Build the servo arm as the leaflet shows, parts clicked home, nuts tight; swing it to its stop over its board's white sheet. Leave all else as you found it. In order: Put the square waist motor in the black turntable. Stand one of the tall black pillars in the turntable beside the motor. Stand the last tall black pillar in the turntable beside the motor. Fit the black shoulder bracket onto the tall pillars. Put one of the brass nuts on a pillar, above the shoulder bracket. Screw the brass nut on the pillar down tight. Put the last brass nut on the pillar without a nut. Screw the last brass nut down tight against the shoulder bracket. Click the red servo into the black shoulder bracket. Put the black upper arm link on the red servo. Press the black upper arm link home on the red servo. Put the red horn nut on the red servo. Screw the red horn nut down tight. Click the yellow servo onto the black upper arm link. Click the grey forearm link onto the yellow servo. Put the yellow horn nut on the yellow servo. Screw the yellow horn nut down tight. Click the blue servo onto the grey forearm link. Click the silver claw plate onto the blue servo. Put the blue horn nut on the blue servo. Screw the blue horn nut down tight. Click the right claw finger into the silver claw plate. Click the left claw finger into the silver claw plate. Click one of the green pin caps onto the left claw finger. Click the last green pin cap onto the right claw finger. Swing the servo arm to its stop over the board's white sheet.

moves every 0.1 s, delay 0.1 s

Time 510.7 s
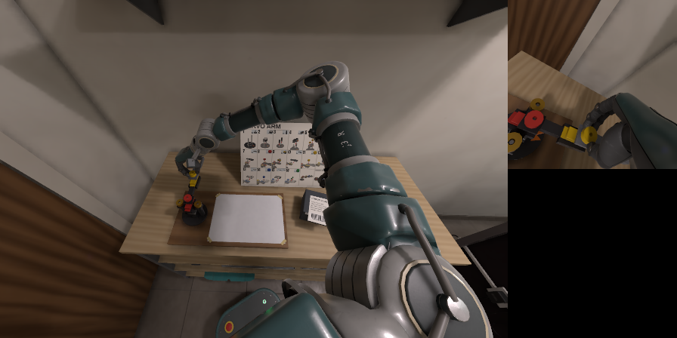C550 R438631355499600500403499522015t506532622i525560625m509564625r490542556l478542551e535547338 E471550

Rt522532486r500501500
Rt512517495i497492497m498490496
Rt499500500i500499500m500499500r500499500
Rt500499500i500501500m500501500r500499500
Rt500499500i500502500m500502500
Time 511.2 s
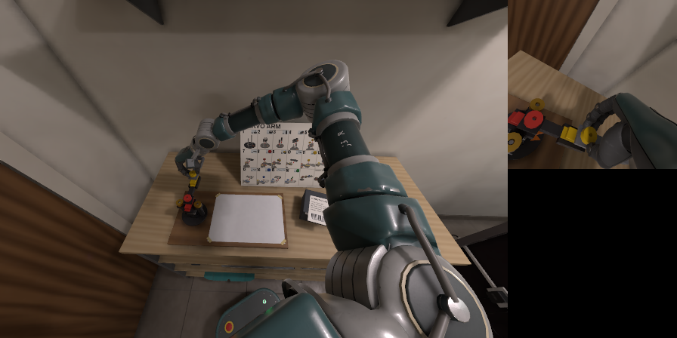C550 R438631355499600500403499523017t505531623i525560625m509564626r490542556l478542551e535546338 E471550

Rt501499500i500502500m500502500
Rt501498500i500502500m500503500
Rt504492501i500508500m499507500r500500503l500499503
Rt507493501i498509500m498505500r500499503
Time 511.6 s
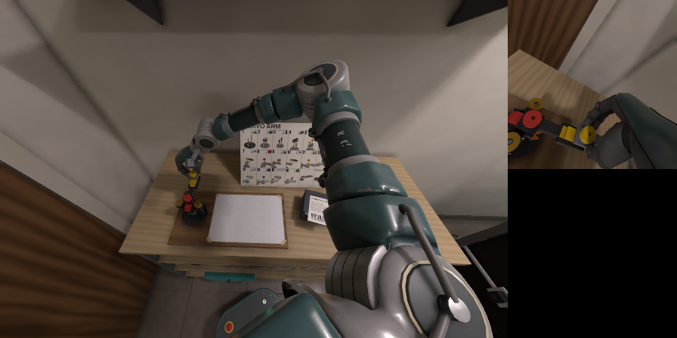C550 R438631355500600501403500523022t505529623i526564625m509567626r490542556l478542551e535546338 E471550

Rt507495501i498508500m498503500r500499507l501498506
Rt506498501i498502500l500499503
R499495497l500500503
R499488498r500500502l500500502
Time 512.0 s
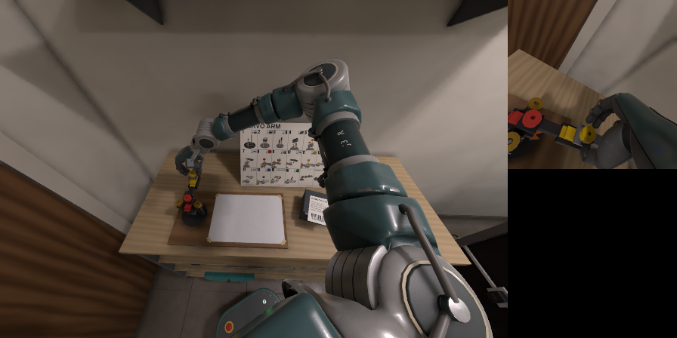C550 R438631355500600501403500523035t513523624i524572625m507572626r490541563l478540556e535546338 E471550

R500482498r500500502
R500479498r500500502
R500483498l501500501
R500492498r500500501
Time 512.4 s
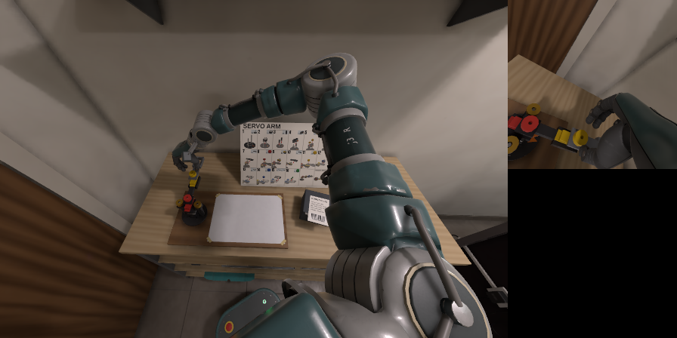C550 R438623355500600501403500523034t514522625i524571625m507572626r490541565l478540558e537543337 E471550

hold
Rl500499501
hold
R499499498 B499498500
B495492500
